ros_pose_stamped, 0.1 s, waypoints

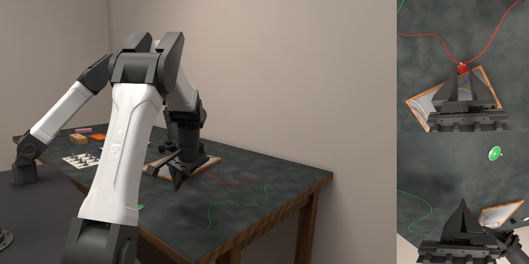R 390 11 56, 21 31 -93, -20 94 27, 0. L 523 130 73, 7 -33 -94, -99 6 -10, 24. Camera -28 -618 394, 60 77 -23, 79 -61 1
right_pose: {position: {x: 0.3899, y: 0.0114, z: 0.0556}, orientation: {x: -0.085, y: 0.978, z: 0.147, w: 0.119}}
right_gripper: {position: 0.0000}
left_pose: {position: {x: 0.5226, y: 0.1298, z: 0.0734}, orientation: {x: 0.668, y: -0.724, z: 0.147, w: 0.087}}
left_gripper: {position: 0.0241}

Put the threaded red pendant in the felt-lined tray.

right_pose: {position: {x: 0.3907, y: 0.0332, z: 0.0591}, orientation: {x: -0.181, y: 0.971, z: 0.108, w: 0.112}}
left_pose: {position: {x: 0.5567, y: 0.1910, z: 0.0821}, orientation: {x: 0.717, y: -0.684, z: 0.131, w: 0.022}}
left_gripper: {position: 0.0226}
